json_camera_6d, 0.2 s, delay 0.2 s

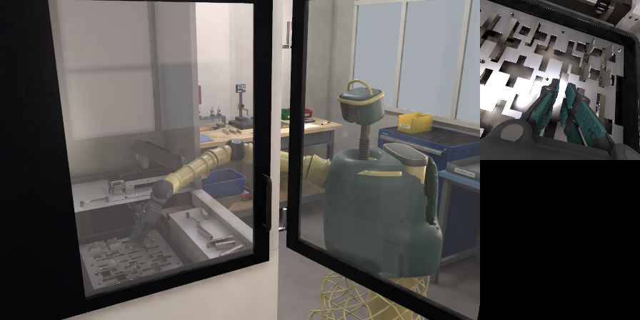R -431 329 1834, -47 88 -1, -47 -24 85, 14. Base. Camera 961, -1 -96 -29
{"arm": {"position": [-0.431, 0.329, 1.834], "rotation": [-0.750, -0.399, -0.528, -0.470, -0.241, 0.849], "gripper": 0.014}, "base": [0.000, 0.000, 0.000]}

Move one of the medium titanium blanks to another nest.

{"arm": {"position": [-0.496, 0.339, 1.801], "rotation": [-0.748, -0.398, -0.531, -0.471, -0.245, 0.848], "gripper": 0.000}, "base": [0.000, 0.000, 0.000]}
